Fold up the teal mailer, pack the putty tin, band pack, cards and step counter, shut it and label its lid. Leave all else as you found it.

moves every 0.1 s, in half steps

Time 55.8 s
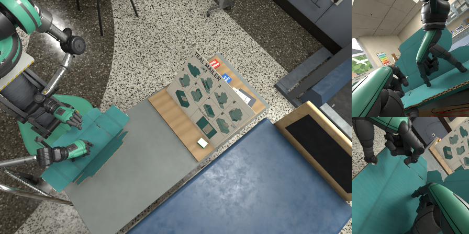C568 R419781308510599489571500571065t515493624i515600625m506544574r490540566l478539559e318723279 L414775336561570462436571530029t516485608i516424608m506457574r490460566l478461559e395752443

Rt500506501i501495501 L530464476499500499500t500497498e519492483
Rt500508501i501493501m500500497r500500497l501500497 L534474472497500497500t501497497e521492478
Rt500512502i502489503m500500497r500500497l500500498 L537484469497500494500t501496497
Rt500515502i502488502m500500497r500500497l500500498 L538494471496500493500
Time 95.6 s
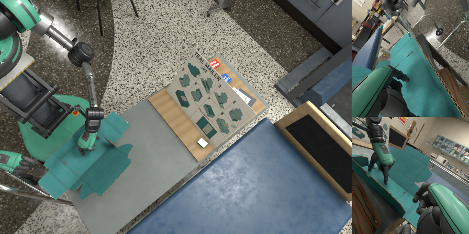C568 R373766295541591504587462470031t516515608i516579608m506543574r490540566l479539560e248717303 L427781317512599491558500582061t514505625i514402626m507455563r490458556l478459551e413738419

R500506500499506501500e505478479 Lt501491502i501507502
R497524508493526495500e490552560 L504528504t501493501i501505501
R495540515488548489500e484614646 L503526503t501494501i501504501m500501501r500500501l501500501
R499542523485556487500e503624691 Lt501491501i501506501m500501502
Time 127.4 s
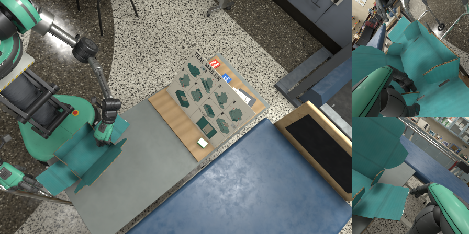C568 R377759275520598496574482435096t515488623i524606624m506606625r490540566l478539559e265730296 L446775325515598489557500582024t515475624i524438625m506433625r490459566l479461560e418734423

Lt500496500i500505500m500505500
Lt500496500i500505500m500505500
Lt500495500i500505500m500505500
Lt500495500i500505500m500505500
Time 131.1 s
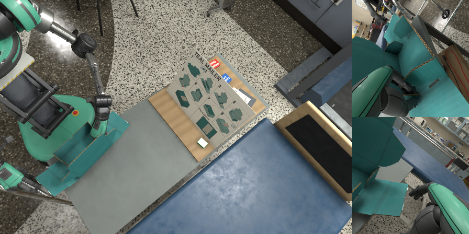C568 R375763274518598494570483431086t515497624i523598626m506598625r490540566l478539559e264718287 L444780327532592477556501583000t514464624i524453624m507451623r490458556l478458551e414739433

R503554500503514497500t500505500i500496500
R515534519511504474500i501500500m500499500
R524512538518498451500t500511501i500497501m500496500r500500498l501500499
R524500554515498446500t500503500i500498500m500499500r499500500l501500500
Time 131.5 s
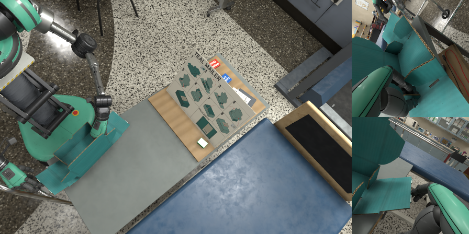C568 R378770278535594500563477426075t515503625i523594626m506592625r490540566l479539559e260726297 L444780327532592477556501583000t514464624i524453624m507451623r490458556l478458551e414739433

R524498562507504451500t500499500r500500501
R528496569493516463500r500500501
R532496571480528475500e527594664
R538494568474540489500i501499500l500500501e561586674
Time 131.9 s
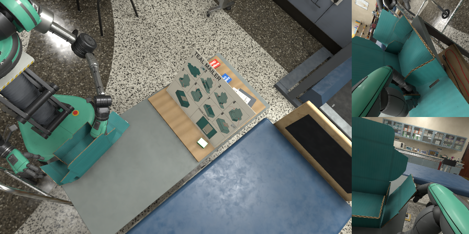C568 R384769292560580492546458422074t515502625i523592625m506592625r490540566l479539559e259743326 L444780327532592477556501583000t514464624i524453624m507451623r490458556l478458551e414739433

R542494562472548499500e586568660
R541492536482534501500e573540580
R534496504493510501500e540520502
R526502481499496501500
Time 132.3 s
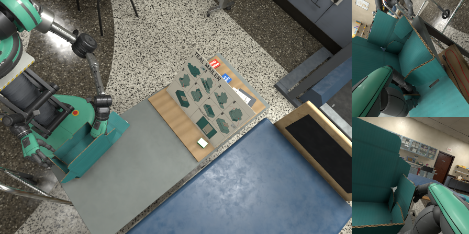C568 R391767299556577468527447420074t515502625i524591625m506592625r490540566l479539560e273753345 L444780327532592477556501583000t514464624i524453624m507451623r490458556l478458551e414739433

R525502477501494501500
R527502479501494501500i501501500
R528502480501494501500e519508485
R520502487t500501500e513504496
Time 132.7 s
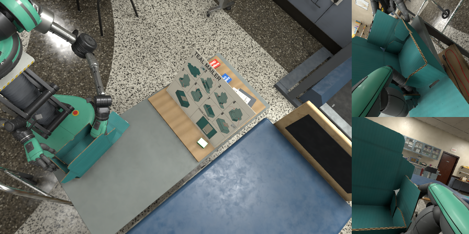C568 R396767295557577471531448421076t515501624i524592626m506592625r490540566l479539560e277755341 L444780327532592477556501583000t514464624i524453624m507451623r490458556l478458551e414739433

R510502493500498500500i500500499e506502500
Re501500501
hold
R506502497500498500500
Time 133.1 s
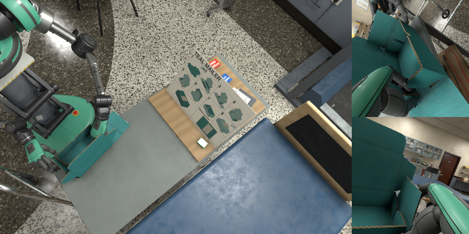C568 R396767295557577472531448421076t515500624i524592625m506592625r490540566l479539560e277755341 L444780327532592477556501583000t514464624i524453624m507451623r490458556l478458551e414739433

R507502502498482504500t501502501 L501526504
R513502505497464508500i501500501 L503524503
R517502509489460518500t501502500
R518500511482466527500t501502500
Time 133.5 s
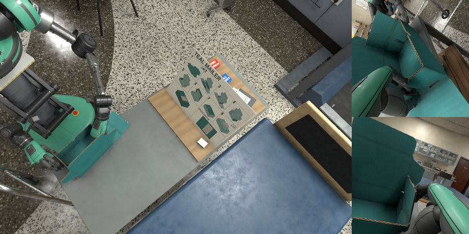C568 R398767296556580480550447431076t515501625i524593625m506592625r490540566l479539560e274753328 L444780327532592478556501583000t514464624i524453624m507451623r490458556l478458551e414739433

R515500508485480522500t501500500
Rt500503501i501496501m500498500r500500499l500500499
Rt500504501m500497500r500500497l500500497
Rt500505500i501496500
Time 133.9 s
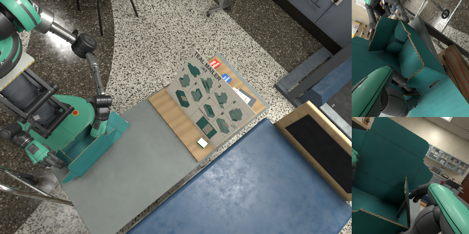C568 R399767297550584478560448439074t515501625i522592626m506590625r490540565l479540559e275752322 L444780327532592478556501583000t514464624i524453624m507451623r490458556l478458551e414739433

Rt500506500i501496500m500498500r500500497
R506504503r500500497l501500498e500490465
Rt500507500i501495500m500498499l501501498e502476431
R506502500501498501500t501506500r500501497l500501498e505466417
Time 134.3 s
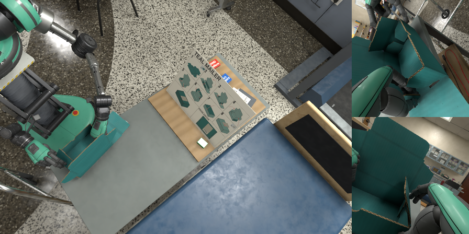C568 R399767297551584478560448439072t514503625i522592625m506588625r490540561l479540556e275750315 L444780327532592478556501583000t514464624i524453624m507451623r490458556l478458551e414739433

R506502500t501504500m500499500l500501498e510462418
Rt501502500i502496500m500501500e512458421
Rt501501500r500501501l500499500e516458426
R506502503t501501500i502497500m500502500r500500502l500499502e520456433
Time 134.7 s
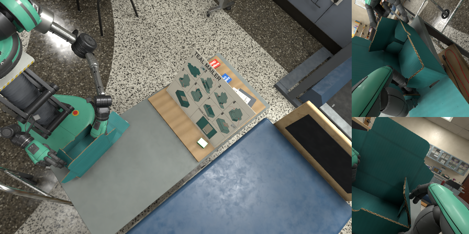C568 R399767297550584479560448439072t515502624i522591625m506588625r490541560l479541554e278741299 L444780327532592478556501583000t514464624i524453624m507451623r490458556l478458551e414739433

R504502502t500501500r500500503e516466453
Rl501500502e508484476
Rt500501500r500500502l501500502
hold
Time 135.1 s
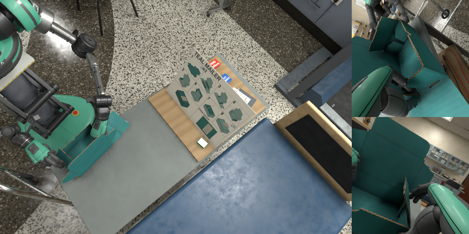C568 R399767297550584479560448439073t515502624i522591625m506589625r490541563l479540557e280737292 L444780327532592478556501583000t514464624i524453624m507451623r490458556l478458551e414739433

Rt500500501r500499502
Rl500500501
Re508488488
R506504503t500501500i502498501e514476471
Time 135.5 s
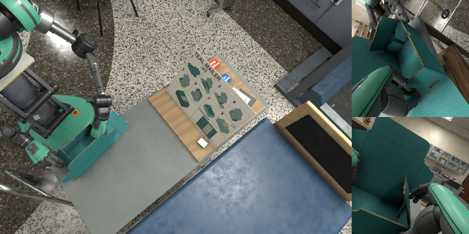C568 R399767297550584479560448439074t515501625i522591625m506589625r491540564l479540558e280736291 L444780327532592478556501583000t514464624i524453624m507451623r490458556l478458551e414739433

Re519470464
Rt500502500e520470466
Rt500502500i501497500r500501499e520470468
Rl500500499
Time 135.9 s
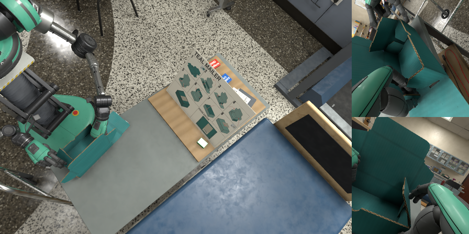C568 R399767297550584479560448439073t515502625i522591625m506589625r491540564l479540558e284729284 L444780327532592478556501583000t514464624i524453624m507451623r490458556l478458551e414739433

Re508490490
Rt500501500
Ri501498501
Rl500500501
R504502502500498500500r499500501
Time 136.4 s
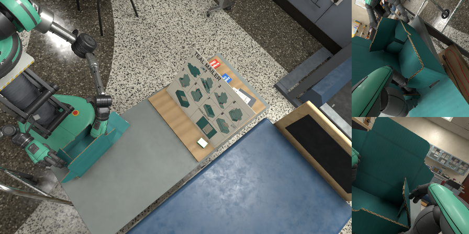C568 R399767297550584479560448439073t515502625i522591626m506589625r491541564l479540558e285728283 L444780327532592478556501583000t514464624i524453624m507451623r490458556l478458551e414739433

R512504511496484504500
R522504524491466508500 L500524503
R524504527492452515500i502498500
R523506520496446522500i502500500m500502501
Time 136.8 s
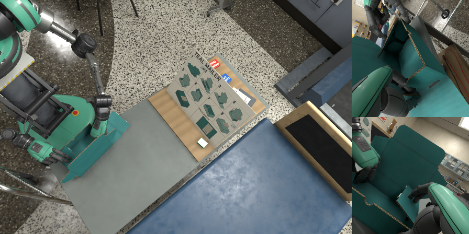C568 R402768301548587487578451460073t514502625i522591626m506589625r490541564l478540558e285724280 L444780327532592478556501583000t514464624i524453624m507451623r490458556l478458551e414739433

R522510510500454533500t501500500i502501500m500503501r500500501l500500501
R521514505502466544500
R521518500505484553500m501502500
R519522497509498557500r500499501l501499501
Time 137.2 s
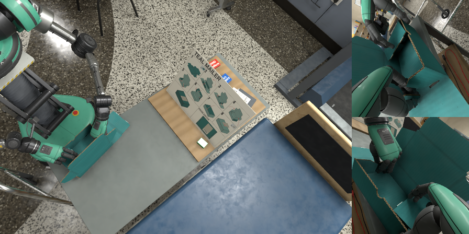C568 R405771302519598496595480476077t515500624i524592626m506593625r490541565l478540559e293718275 L444780327532592478556501583000t514464624i524453624m507451623r490458556l478458551e414739433

R511518498509504543500
R504510499505502520500
Rt500502500m500499500
Rm500498500
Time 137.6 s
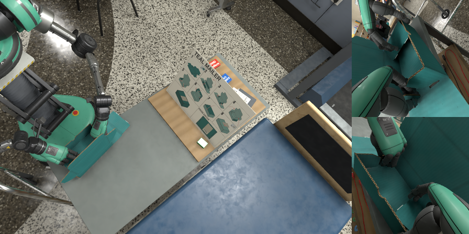C568 R405772303506600498596494474077t516501625i524592626m507595625r490540566l479539560e301719275 L444780327532592478556501583000t514464624i524453624m507451623r490458556l478458551e414739433

Rm500497500
Rt499501500
Rm499496500
hold
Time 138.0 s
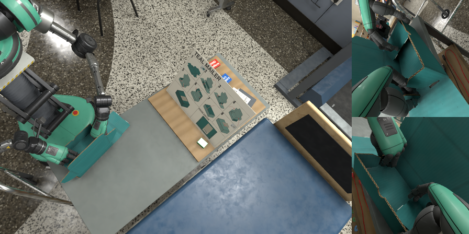C568 R405772303506600498596494474076t515502624i524592626m507593625r490540566l479539560e301719275 L444780327532592478556501583000t514464624i524453624m507451623r490458556l478458551e414739433

R502508496495498513500m499496500
R502514490487496528500e545500499
R503518489480502534500e562504503
R505518490474512531500
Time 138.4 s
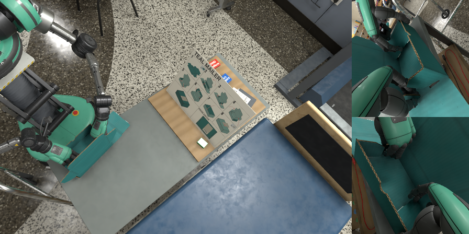C568 R405775301488598488596509473076t516501624i524592626m506592625r490540566l479539560e309720275 L444780327532592477556501583000t514464624i524453624m507451623r490458556l478458551e414739433

R503518492473520527500
R503516492473522521500t499502500
R502512490477522516500t499503500m499499501
R502510490480520513500
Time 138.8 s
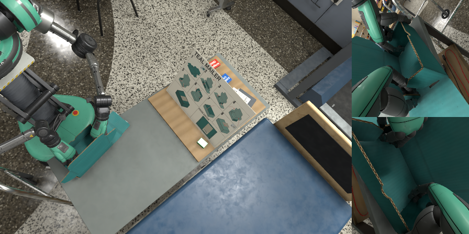C568 R404777300471592474589515457076t514500624i524592626m508591625r490540566l479539560e321723279 L444780327532592477556501583000t514464624i524453624m507451623r490458556l478458551e414739433

R501510489487518509500
R496510487494516505500
R495510486499512501500t501503501
Rt502503501m496499501
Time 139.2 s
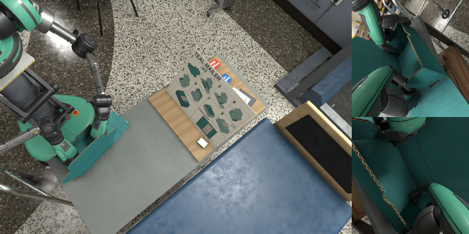C568 R404777300469591472585514450076t513501624i524592626m510591625r490540566l479539560e325724282 L444780327532592477556501583000t514463624i524453625m507451623r490458556l478458551e414739433

hold
Rm495499501
Rt502503500
R494508484 L501526501
R490508480t502503500m494499501
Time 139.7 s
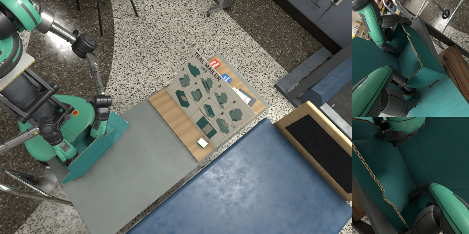C568 R404777299469591472586514450075t515503624i524592626m510593625r490540566l479539560e325724281 L444780326532592477556501583000t514463624i524452625m507451623r490458556l478458551e414739433

hold
R494508484m493498502 L503528506
hold
Rt501500501m492497502
R494508484m492497501
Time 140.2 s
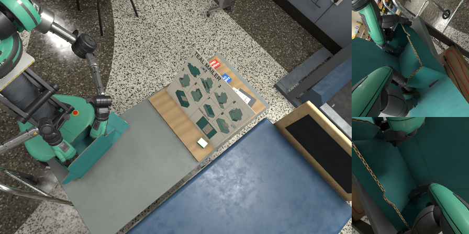C568 R404776299469591472586514451075t516503625i524592626m509593626r490540566l479539560e324724281 L443780326532592477556502583000t514463624i524452625m507450624r490458556l478458551e414739432

R491508481
R490506477t500499500m491496501 L503526506
hold
R491506481t499499499m491494500
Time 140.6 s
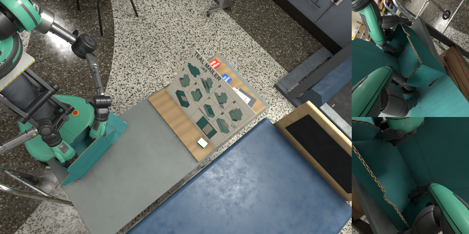C568 R403776298469591472586515451076t516502625i524592626m506594626r490540566l479539560e324724281 L443779325531592477556502583000t514462624i525451625m507449624r490458556l478458551e414739432

hold
Rm493493500
Rm494493500
Rm495493500
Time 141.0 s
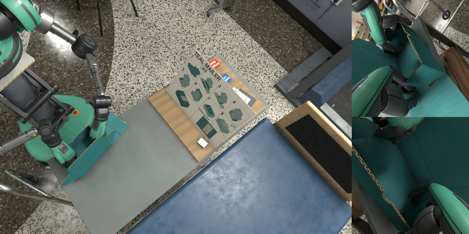C568 R403777297468591473585515450076t515502624i524592626m504594626r490540566l479539560e323724280 L443780325531592477556502583000t514462624i525451625m507449624r490458556l478458551e414739432

Rm496492499
hold
R495504488499506501500
R492502485m497492500 L507528507
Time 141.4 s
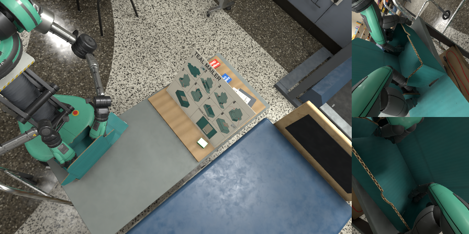C568 R403777297468591473585515450076t515502624i524592626m504593625r490540566l479539560e323724280 L443780325531592477556502583000t514462624i525451625m507449624r490458556l478458551e414739432

R491500484
Rm497492500
Rt499500501m497492500 L505528509
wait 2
R495504488m498492500 L505528506
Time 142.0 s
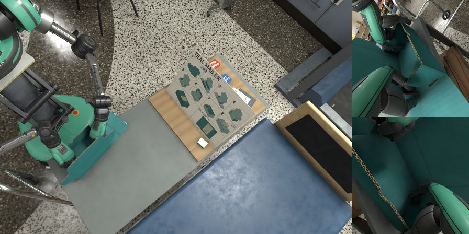C568 R402777296467590473585515449077t515500625i524592626m505592625r490540566l479539560e323724280 L443780325531592477556502583000t514462624i525451625m507449624r490458556l478458551e414739432

R492506485r501501500
Rt499503500
hold
R494508487
hold
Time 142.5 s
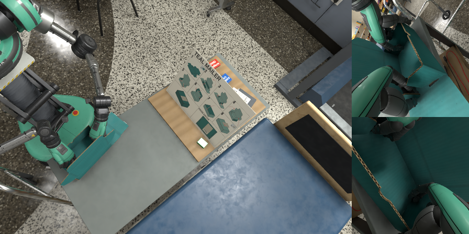C568 R402777296468590472585515450076t515501625i524592626m506592626r490540566l479539560e322724280 L443780325531592477556502583000t514462624i525451625m507449624r490458556l478458551e414739432

hold
R491510484t500502500 L505528506
R488510481m498492499
hold
R490512482r499500500
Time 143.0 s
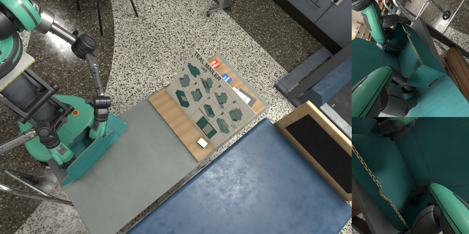C568 R401777296468590471585514450075t515502624i524592626m506591625r490540566l479539560e322723280 L442779325531592476556502583000t514462624i525451625m507449624r490458556l478458551e414739432

hold
Rm497494500
Rr500500501
R490512483t499502500
R488512481
hold
Rt498501500m496495500
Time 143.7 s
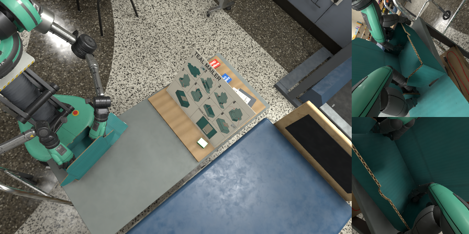C568 R401776295468590471586514450074t515503624i524592626m507591625r490540566l479539560e321723279 L442779325531592476556502583000t515462624i525451625m507449624r490458556l478458551e414739432

hold
Rt498500500
Rr501501500
R491516484m495495500
R492520485
R492520485t500500499
Rt501500500m496496500 L507530507
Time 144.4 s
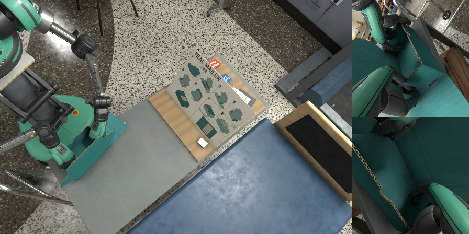C568 R401777295469590471586513450075t514502624i524592626m506591625r491540566l479539560e321724280 L442779325531592476556502583000t514462624i525451625m507449624r490458556l478458551e414739432

R491520484
Rm496497500r500500501
Rt501501500
R491524484
R491528484m496498500r499500501
Rt501502501
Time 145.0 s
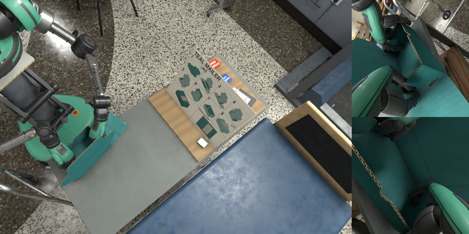C568 R402777295469590470586512450075t514501624i524592626m506590625r491540566l479539560e322724280 L442779325531592476556502583000t514462624i525451625m507449624r490458556l478458551e414739431

Rt502502501m496499501
Rm497500501r499501501
hold
R490520482507508502500m498500501
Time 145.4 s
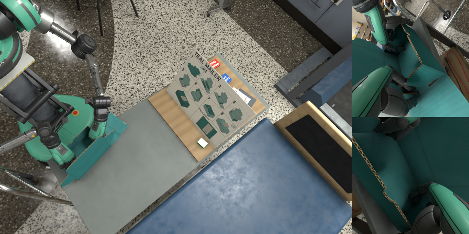C568 R401778296469590470586513450076t516501624i524592626m505591625r489540566l479539560e322724280 L442779325531592476556502583000t515462624i525451625m507449624r490458556l478458551e414739431

R492512485514512495500 L508528509
R494508484520516487500t500503500m499500500 L507528507
R494506484525516483500m499500500e460492485
R494504484526518481500m502501500e457490485
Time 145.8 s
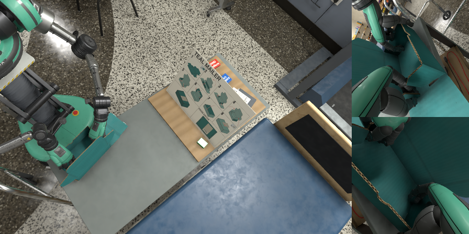C568 R402777296477596483584511447074t516502624i524592626m503591626r489540567l479539560e318724279 L442779325531592476556502583000t515462624i525450625m508449624r490458556l478458551e414739431

R494502484525518480500m503501500r502500499
R494502484524518481500
R492504483518514487500
Rt500501501
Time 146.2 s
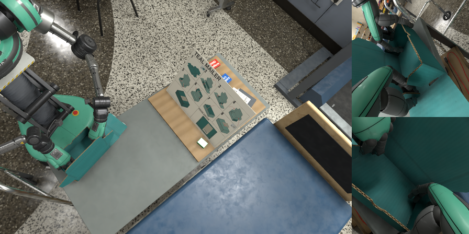C568 R403777297486599495582509443075t515502624i524592626m506592626r489541567l479539560e312723277 L442779324531592476556503582000t515461624i525449626m508448624r490458556l478458551e414739431

L511528512
Rr502500498
R491510484
R494516487504510496500t500503500 L509528510
R495522491505510493500r503499498 L508528509
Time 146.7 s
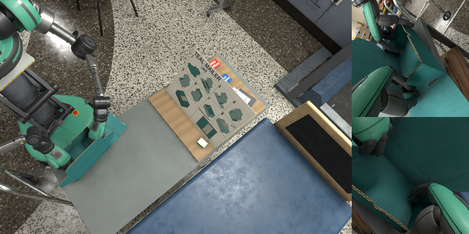C568 R403777297487599495582507443077t514500624i524592626m506592626r490541566l479539560e312723277 L442779324531592476556502582000t515461624i525449626m508448624r490458556l478458551e414739431

R493522493506508495500t501504500
R493520493t501505500
R493516490
hold
R493512490t502503501
R496502496503504500500 L507526507
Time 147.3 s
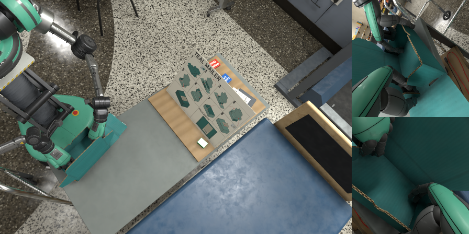C568 R404778298489599495581507442075t514502624i524592626m506592626r491540565l479539560e311724278 L442779324531592476556502583000t515461624i525450626m508448624r490458556l478458551e414739431

R499490499500500500500r501499500 L507524507
R497484497
R496482493
R492488485
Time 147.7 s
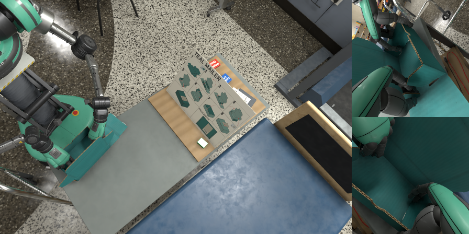C568 R403775297488599494582507443074t516503625i524592626m507592626r492540566l479539560e311723277 L442779324531592477556502583000t515461624i525450625m508448624r490458556l478458551e414739431

R492500485r499500500
R495512488t499499500r498501501
R500518494t499498500
R503522497
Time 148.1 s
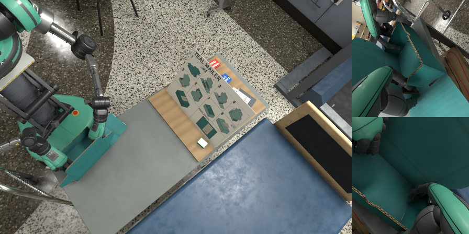C568 R401775295489599495582506442074t516502625i524592626m507591626r491540565l479539560e309722277 L442779324531592477556502583000t515461624i525450625m508448624r490458556l478458551e414739431

R501528499t499499499m499501499
R501528499
Rr499501502
Rt499500500m498502500
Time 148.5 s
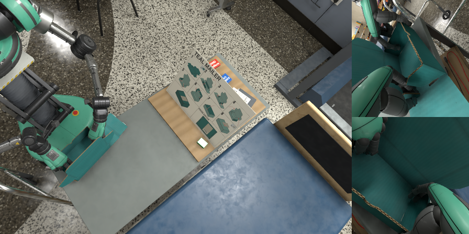C568 R402775295491599493581503442076t515501624i524592626m507591625r491539565l479539560e309723277 L442779324531592477556502583000t515461624i525450625m508448624r490458556l478458551e414739431

Rm498503500
Rr499502503
hold
Rt500502501
R501526499505498506500m498503501
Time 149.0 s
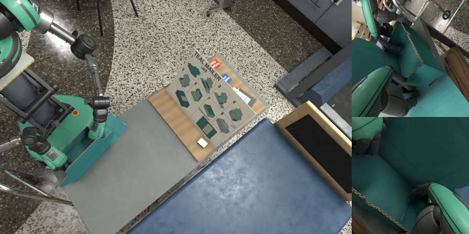C568 R402775295491599493581503442076t515501624i524592626m507592625r490540565l479539560e309723277 L442779324532592477556502583000t515461624i525450625m508448624r490458556l478458551e414739431

R500518497498500507500r499502503
R500510497491500508500
R500510494487500512500m497502501r499502503 L507524507
R500510492487500515500
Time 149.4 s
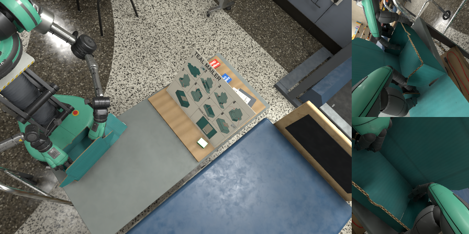C568 R401776295487598484582502442076t514502625i524592626m508592625r490542568l479539560e311724277 L442779324531592477556502583000t515461624i525450625m508448624r490458556l478458551e414739431

R498514491491502514500
R499520490m495502501
R496526490r500499499
R496530490501502504500t501501500
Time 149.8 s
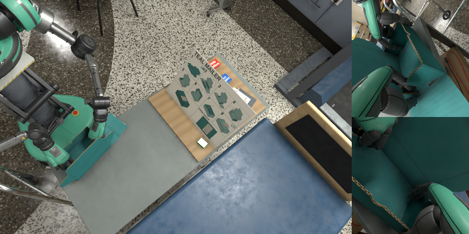C568 R402776295485597480582501442076t514501625i524592626m508592625r490542568l479539560e314724278 L442779324531592477556502583000t515461624i525450626m508448624r490458556l478458551e414739431

Rm495502500
Rm494503500
Rt501503500
hold
R493526490t502503500r499499499
R495512491508504503500m493504500r499499498e495492494
